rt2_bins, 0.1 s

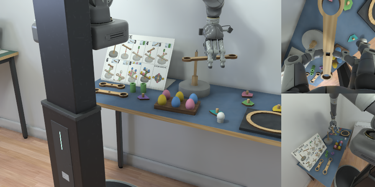R 602 -214 221, 1 0 -100, -68 -73 0, 25, tips 0 -26 158, 30 95 176, 0 23 159, -30 95 176. Base. Camera -738 -926 668, 69 61 -39, 66 -75 -1

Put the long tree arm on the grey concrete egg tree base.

0 125 141 140 128 128 105 238 128 128 128 128 128 128 128 128 128 128 128 128 128 128 128
